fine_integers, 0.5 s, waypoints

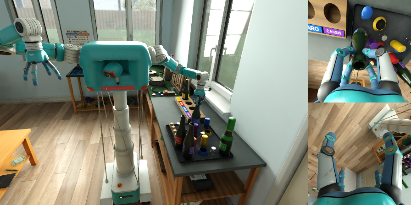R 367 -316 548, 0 0 -100, 0 100 0, 126, tips 0 -73 123, 72 0 123, 0 72 123, -72 0 123. L 83 592 228, -2 -1 -100, 57 82 -2, 23, tips 0 18 122, 19 0 123, 0 -18 122, -18 0 122. Base. Camera 1176 82 793, -89 14 -44, 14 99 2
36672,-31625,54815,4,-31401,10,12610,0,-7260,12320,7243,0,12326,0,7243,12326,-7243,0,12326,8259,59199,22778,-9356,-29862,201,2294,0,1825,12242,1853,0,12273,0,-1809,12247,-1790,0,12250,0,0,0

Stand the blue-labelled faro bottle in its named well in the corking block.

36663,-31676,54806,4,-31411,3,12610,0,-7253,12323,7235,0,12329,0,7235,12329,-7235,0,12329,8015,59324,26792,-10071,-29628,181,840,0,-552,10710,-1545,0,9822,0,1575,9821,1584,0,9827,-6,0,-1
